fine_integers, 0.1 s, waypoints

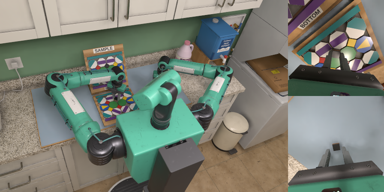R 567 -319 56, 0 0 -100, 43 90 0, 37. L 551 5 63, 0 0 -100, -71 -71 0, 24. Base. Camera -412 373 1207, 59 -35 -73, -41 -91 11
56696,-31907,5569,-6857,-30644,-73,3721,55086,467,6330,-29004,11991,32,2382,0,0,0

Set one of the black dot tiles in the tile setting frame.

56666,-31835,5604,-6891,-30639,-67,3721,55028,408,6152,-28978,12125,-29,1483,-6,-42,0
